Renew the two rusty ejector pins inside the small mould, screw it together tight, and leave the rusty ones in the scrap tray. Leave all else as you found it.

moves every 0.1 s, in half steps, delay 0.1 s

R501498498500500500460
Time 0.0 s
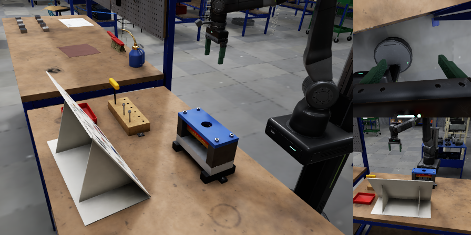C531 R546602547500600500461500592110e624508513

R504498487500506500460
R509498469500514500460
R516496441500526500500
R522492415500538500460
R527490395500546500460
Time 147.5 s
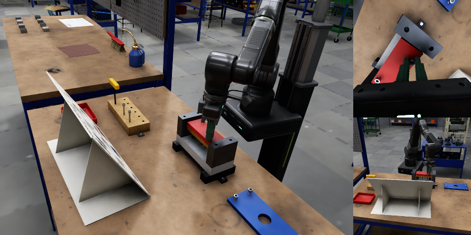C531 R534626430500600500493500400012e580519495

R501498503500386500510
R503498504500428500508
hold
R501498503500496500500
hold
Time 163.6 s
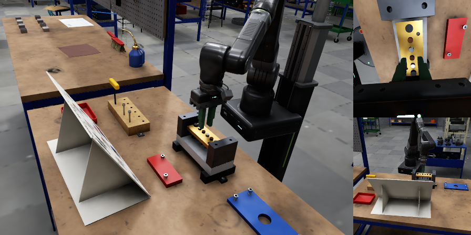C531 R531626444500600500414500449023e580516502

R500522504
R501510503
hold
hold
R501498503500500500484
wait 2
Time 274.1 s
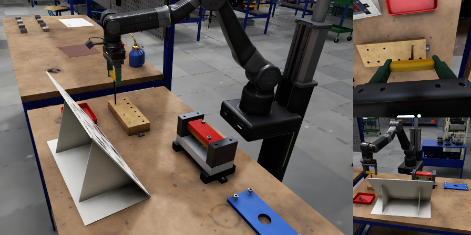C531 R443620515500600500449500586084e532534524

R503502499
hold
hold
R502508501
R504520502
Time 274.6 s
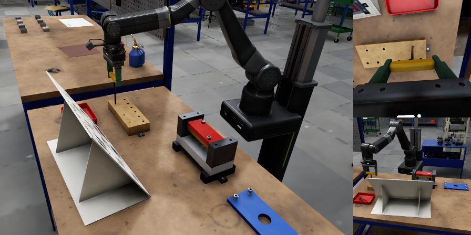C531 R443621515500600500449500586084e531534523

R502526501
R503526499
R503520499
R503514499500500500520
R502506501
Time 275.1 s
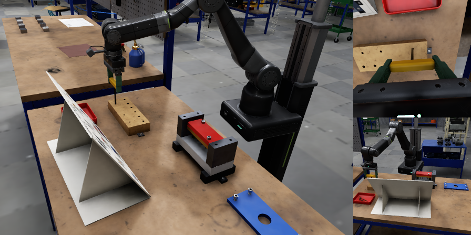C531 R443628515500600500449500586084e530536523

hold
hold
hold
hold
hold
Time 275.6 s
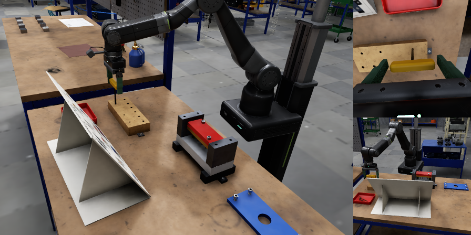C531 R443629515500600500449500586104e530536523

hold
R503480499500498500500
R505458498500496500506
R512444490502492501500
R520444481502488501500
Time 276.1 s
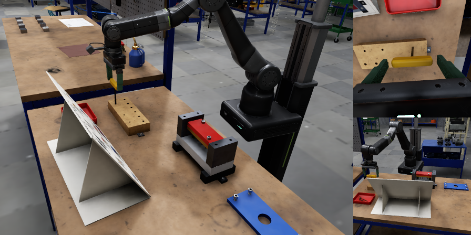C531 R444623515500600500447500585106e531534523

R533458465500484500500
R547474450500482500500
R565490432500480500500
R578498418500476500500
R586502413500474500500
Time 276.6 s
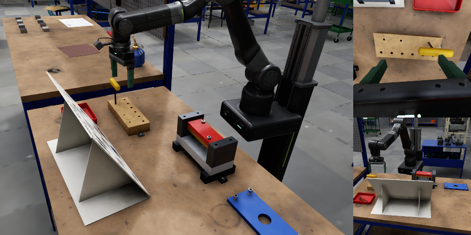C531 R455616502499600500434500575110e540528520

R586502408500474500500
R586504408499472497500
R587504409499472497500
R586502411500474500500
R587502409500474500500
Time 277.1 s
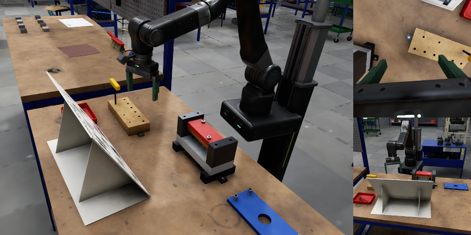C531 R478617478500600500417500556110e555521512

R587504409498472499500
R586504411498472499500
R586502411498474499500
R586502411500474500500
R585504410500472500500
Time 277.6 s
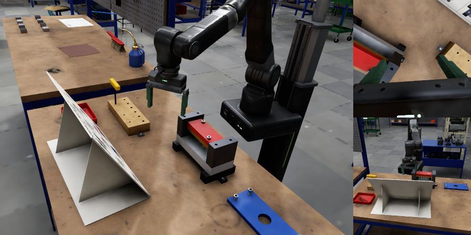C531 R501618453500600500406500534110e566519505

R585504410498472499500
R586502411498472499500
R586502413498474499500
R586502411498474499500
R586502411498474499500
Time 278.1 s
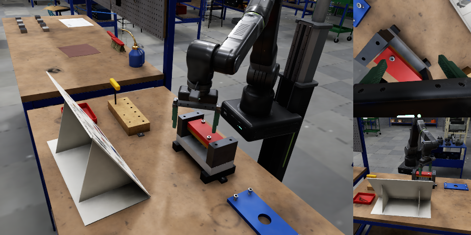C531 R525620426500600500400500507110e577521493

R586502411500472500500
R584504412500472500500
R584504412498472499500
R586502413499474497500
R586504413498474499500
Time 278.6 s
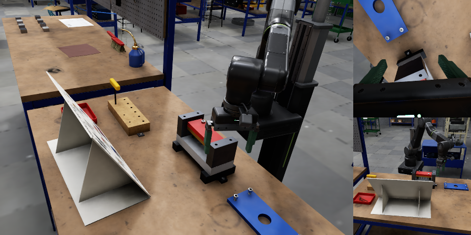C531 R546621405500600500401500484110e584526482

R582508416498474499500
R573518425500476500500
R563532435500478500500
R551552447498480499500
R539566461498480499500
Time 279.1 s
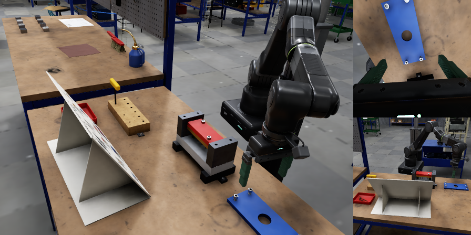C531 R565626384500600501407500463110e592536468

R526576475498480499500
R516578486498482499500
R507564495498488499500
R502544501500494500500
R501520503
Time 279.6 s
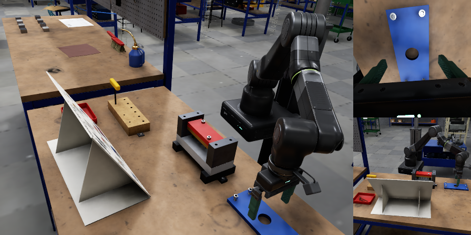C531 R570645378500600500414500449110e594546459

hold
hold
hold
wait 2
R497498505
hold
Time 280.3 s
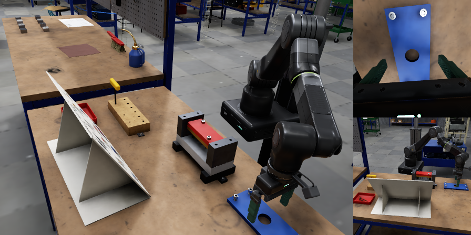C531 R570647378500600500414500449110e594547458

hold
hold
R501512503
R501528503
R501538503
R501538503
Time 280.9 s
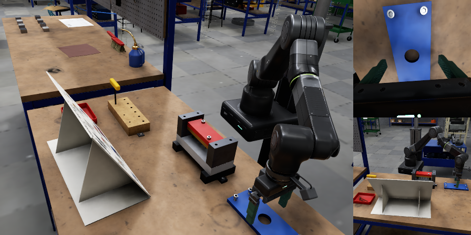C531 R570650379500600501414500449110e594548457

R501530503
R501520503
R501508503
hold
hold
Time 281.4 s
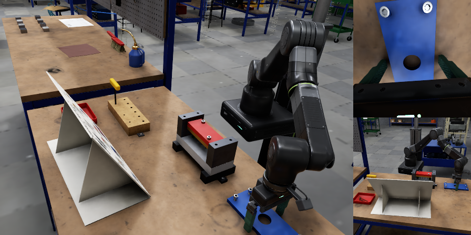C531 R570657379500600501414500449110e594551455

R499498502498500499470
hold
hold
hold
hold
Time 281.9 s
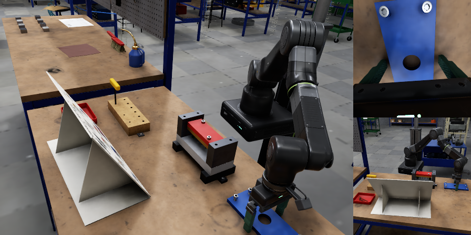C531 R570657379500600500414500449110e593551455

hold
hold
hold
R502484501
R502464501
R499432502
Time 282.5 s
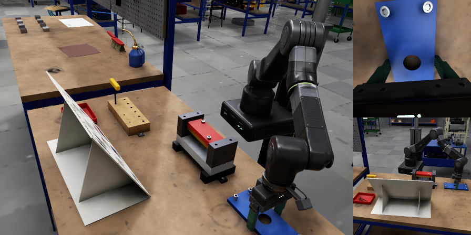C531 R570657379501600500414501449090e593551455

R499402502
R500378504
R498374508
R490382520
R481398533
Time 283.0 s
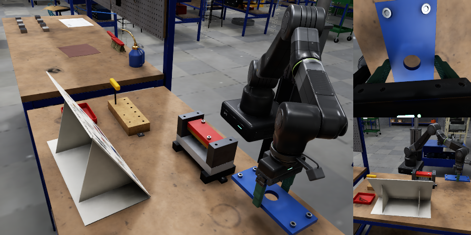C531 R569632380500600500414501449090e594542462

R471412550
R463428566
R454446580
R449462589
R448472592
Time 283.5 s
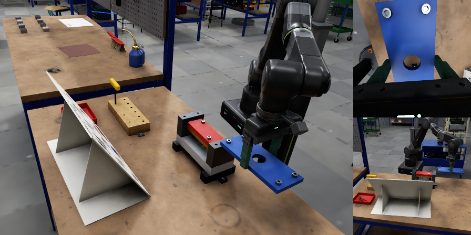C531 R560616396501600500414500449090e591529477

R448476592
R447476594
R447478594
R447478594
R446478591
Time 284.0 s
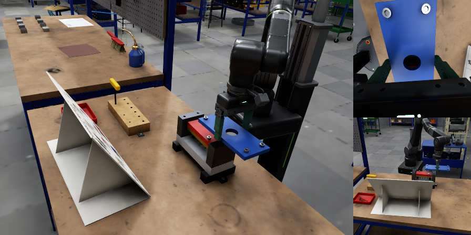C531 R545613420501600500414500449090e587518494

R448478591
R452484583
R463502566
R473518545
R488528525
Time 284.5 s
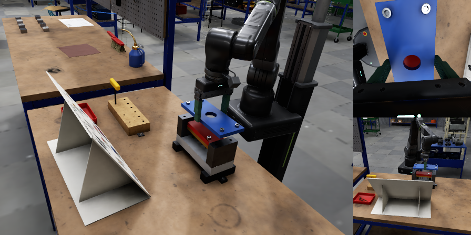C531 R532615441501600500414500449090e583513506

R497524510
R503510504
R501496503
hold
hold
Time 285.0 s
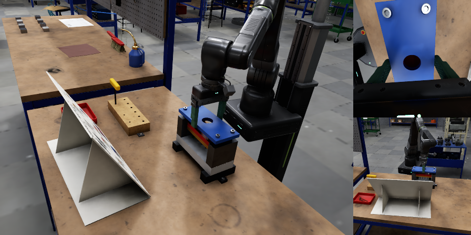C531 R532620442500600500414500449090e582514505

hold
R501492503
R501498503
R503502504
R503500504
R503500504
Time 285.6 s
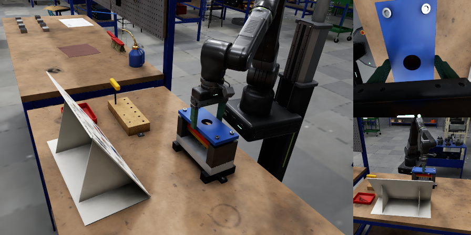C531 R532622442500600500414500449090e582514504

R501498503
R501494503
hold
R501490503
hold
R501500503499500502520
hold
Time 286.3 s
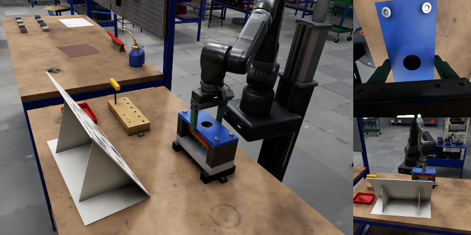C531 R532623442501600500414500449090e581515503

hold
hold
hold
hold
R501496503500498500500
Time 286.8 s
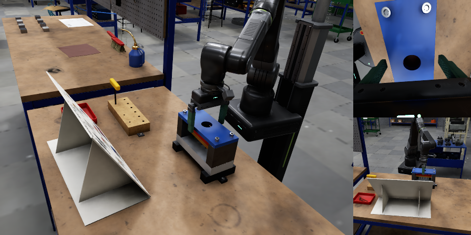C531 R532623442500600500414500449110e581515503

R501480503500490500500
R502464501500474500460
R507458499500444500460
R513462491500416500460
R526476479500396500500
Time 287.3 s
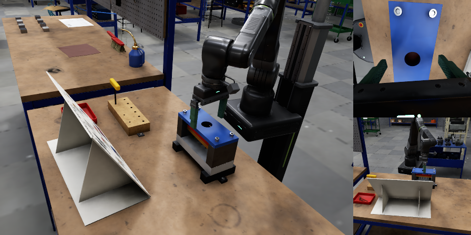C531 R532618442500600500427500432110e583514505

R537490469500386500460
R542496465500380500460
R542498465500380500460
R542498465500380500460
R542496465498382499463
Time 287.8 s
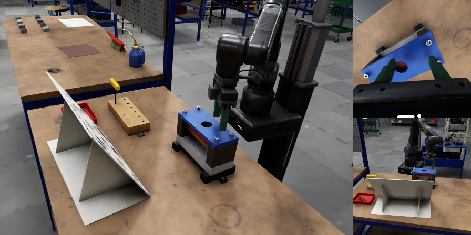C531 R541615434500600501521501402061e586514503

R536496469498396499500
R529498478498418499500
R516498490500452500500
R506498496500482500500
hold
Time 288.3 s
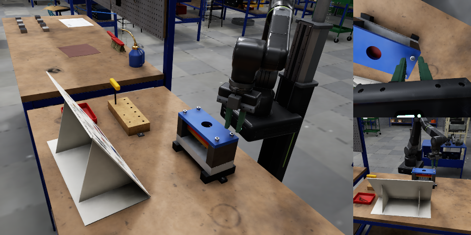C531 R550614426500600500587501450024e589515500

hold
R500498504498550499506
R500500504500598500500
R501500503500616500500
R500500500500616500500
